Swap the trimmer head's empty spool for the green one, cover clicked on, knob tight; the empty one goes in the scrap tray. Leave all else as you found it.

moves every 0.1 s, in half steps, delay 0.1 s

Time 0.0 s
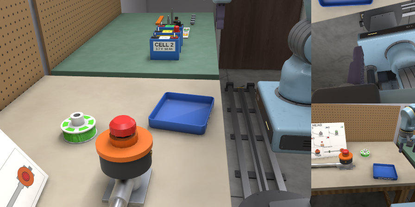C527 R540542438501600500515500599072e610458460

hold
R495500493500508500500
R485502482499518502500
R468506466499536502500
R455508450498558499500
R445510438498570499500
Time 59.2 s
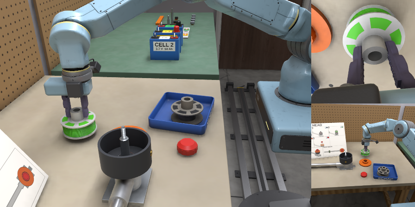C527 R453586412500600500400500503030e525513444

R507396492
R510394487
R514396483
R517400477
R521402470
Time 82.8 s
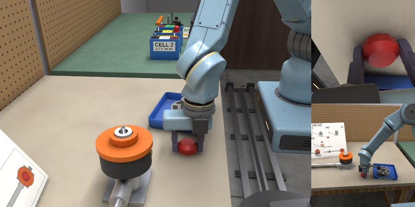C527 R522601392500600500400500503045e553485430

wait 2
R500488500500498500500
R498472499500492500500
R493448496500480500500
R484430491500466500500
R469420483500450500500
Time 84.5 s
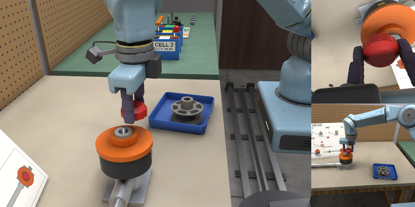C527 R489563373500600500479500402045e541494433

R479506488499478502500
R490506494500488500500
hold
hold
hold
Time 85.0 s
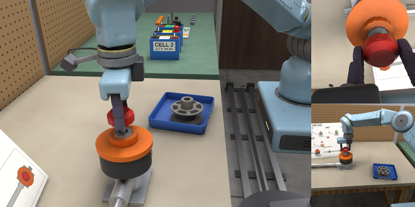C527 R484564370500600500500500400045e538500430

hold
R504502497
R504506497
R504510497
R500510500
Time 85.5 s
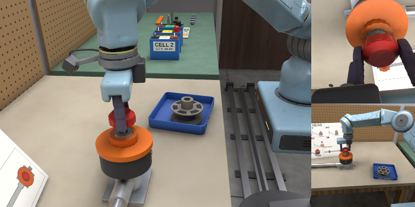C527 R484565370500600500500500400045e538500430

R500508500
R500508500
R500508500
R500506500
R502506501
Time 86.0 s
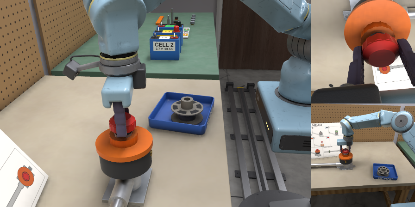C527 R484567370500600500500500400045e537501430

R502508501
R502510501
R502512501
R500500500
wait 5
R509500500500540500500
R514502499501580498500
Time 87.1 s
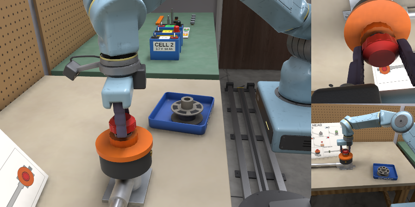C527 R484567370500600500500500400045e537501430

R516502495499596497500
R516502493499598497500
R515502490499600497500
R512502486499602497500
R509502484501604498500
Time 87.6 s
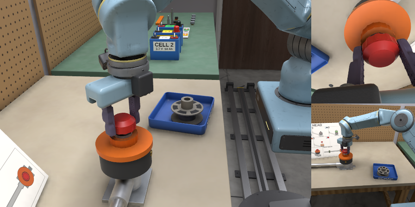C527 R488567367500600500424500435045e542497426

R505502482501606498500
R501502482499604497500
R496502482499606497500
R492502482500610496500
R488502484500612496500
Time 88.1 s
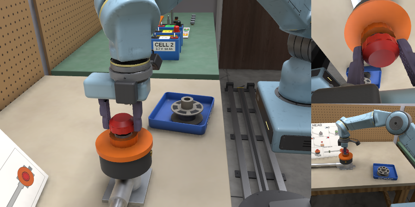C527 R489567362499600500404499528045e546498418

R485502485500614496500
R481502489498614495500
R479502493497616496500
R478502499497614496500
R477502503497614496500
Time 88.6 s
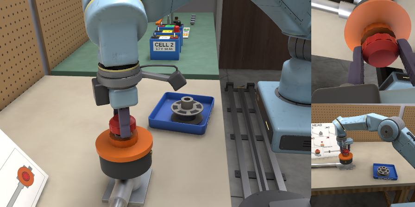C527 R484567359499600501479499598045e547504410

R477502508497614498500
R480504512497612498500
R482504515497612498500
R485504519497610501500
R490504522497610501500
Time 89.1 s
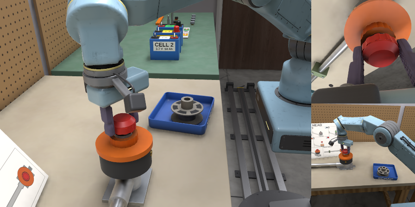C527 R479567361501600501576499565045e546509406

R495504522498610499500
R499504522500608500500
R503504523500606500500
R506504522501606498500
R512504520501610498500
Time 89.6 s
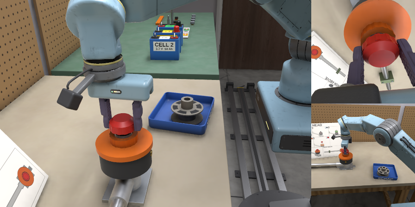C527 R478567366500600499594500467045e550506404

R515504518501610498500
R518504512501610498500
R516504509502592497500
R508504507501548498500
R503504504501514498500
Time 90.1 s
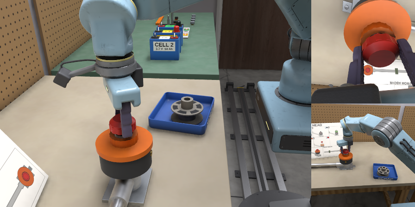C527 R482567370500600500525500403045e557504399

hold
hold
R500500500500500500500
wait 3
R500500500500500500517
hold
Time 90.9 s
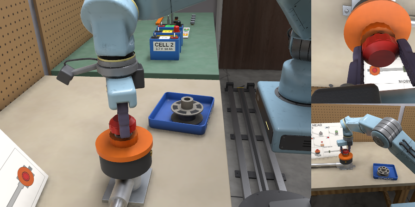C527 R483567370500600500518500402044e558503399

hold
R500500500
R497500501500494500500
R490502506500474500500
R482502508500452500500
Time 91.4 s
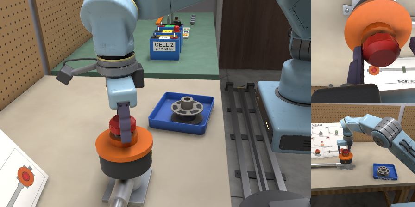C527 R482567370500600500522500403062e558503399

R479502500500422500500
R479500488500398500500
R481500480500392500500
R485500478499392502500
R490500476499394502500
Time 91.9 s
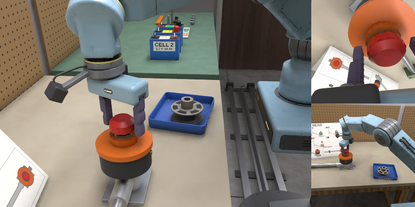C527 R477567368500600500587500451062e550506404

R496500475500392500500
R500500475500394500500
R506500473499394502500
R512500475499394502500
R517502477502390501500
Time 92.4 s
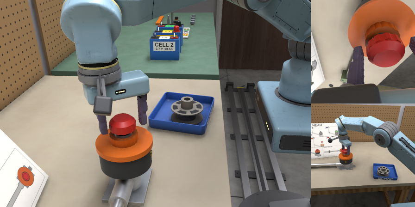C527 R477567361500600499587500549062e545510406

R521500482502388501500
R526498487499386502500
R527500492499382502500
R529500498499384502500
R529500505502384501500
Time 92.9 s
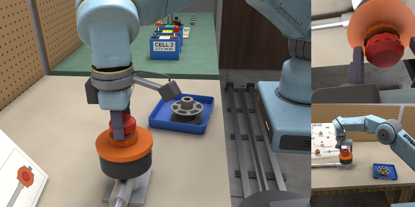C527 R484568357500600500497500600062e546507408

R527500513502386501500
R524500515499388502500
R519498520499388502500
R514498524499390502500
R507500524502392501500
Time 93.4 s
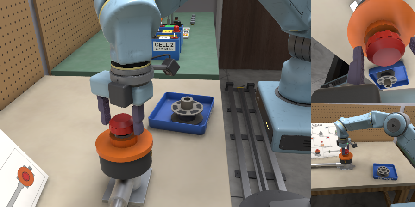C527 R490568361500600500410500544062e547499416

R502502526502394501500
R496500520499414502500
R490500513499440502460
R493500505500466500460
R497502501500490500460
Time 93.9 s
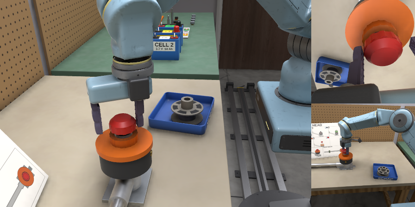C527 R490568366500600500406500467060e544496424

R497500501500500500460
R500498500500500500490
R500498500500500500490
R500498500500506500490
R502498492500542500500
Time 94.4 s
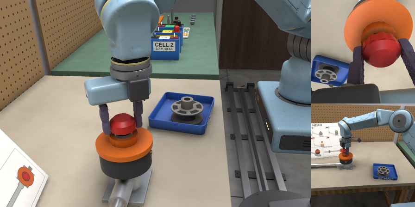C527 R489568366500600500406500465046e544497424

R503498483501582498500
R500498479499602497500
R496498479499610497500
R490498481499610497500
R486498483499612497500
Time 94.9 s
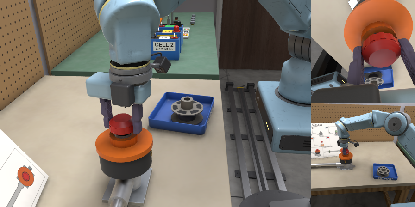C527 R489568362499600500411499545046e546498417

R483498486499614497500
R480498491497614496500
R478498495497616496500
R475498500497616498500
R476498505498616499500
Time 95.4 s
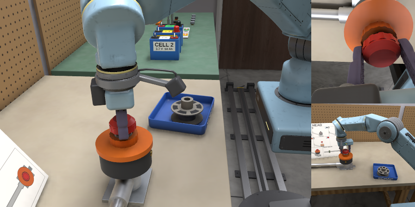C527 R484568358500600501498499600046e547504409

R478498511498614499500
R481498514498610499500
R483498518498610499500
R486500522498610499500
R491500525498612499500
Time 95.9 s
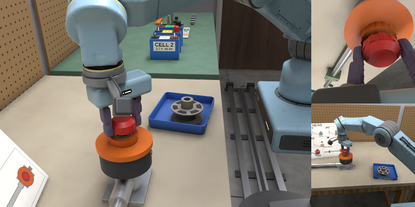C527 R479568361500600500588500548046e547509405

R495500525500610500500
R500500525500608500500
R504500525501610498500
R510500524501612498500
R513500521501610498500
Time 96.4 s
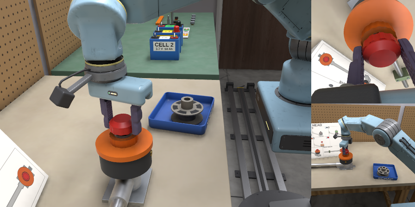C527 R478568367499600500585500448046e550507403

R518500517499610497500
R518500512499606497500
R514500508499570497500
R504500505499524497500
hold
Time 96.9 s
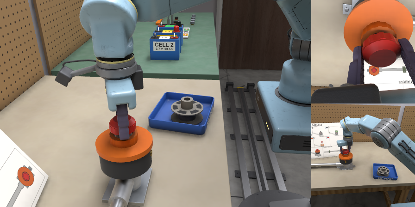C527 R482568370499600500519500402046e558504398

hold
R501500503498500499515
hold
hold
hold
R500500500
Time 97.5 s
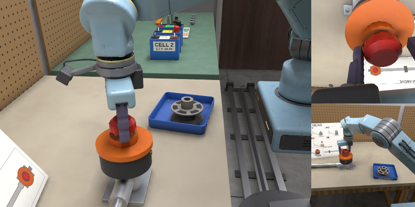C527 R482567371500600500518500402061e558504399

hold
R496500503500490500500
R491500504500468500500
R485500503500442500500
R481500494500412500500
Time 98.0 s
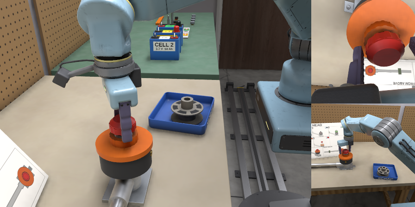C527 R481567371500600500535500406061e557504400

R478500486499396502500
R481500480499392502500
R487500479501392503500
R493500476502394501500
R497500473500394500500
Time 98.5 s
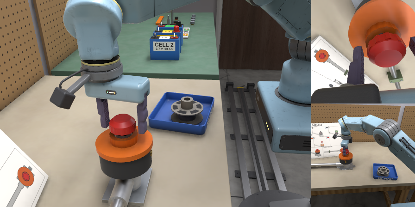C527 R476568366500600500597500476061e549507404

R501500473500394500500
R507500474499394502500
R515500476499390502500
R518500480500390500500
R523500483502386501500
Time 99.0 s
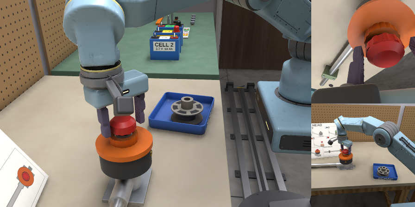C527 R478568360500600500571500571061e545510406

R526500487501384503500
R529498493499382502500
R530500500500384500500
R528500507500386500500
R525500512499386502500
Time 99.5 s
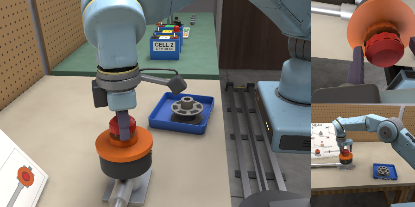C527 R486568358500600500468500595061e547505409

R520500518501390503500
R518498521501390503500
R514500524500390500500
R506500526500392500500
R500500525499398502500
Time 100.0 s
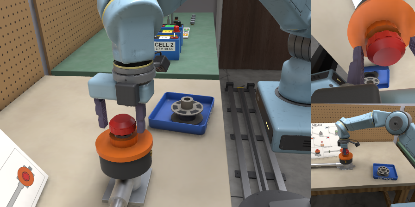C527 R491568363500600500402500518061e547497418

R495498518499420502500
R490500510500446500460
R491502504500474500460
R496500503500492500460
R500498500500500500460
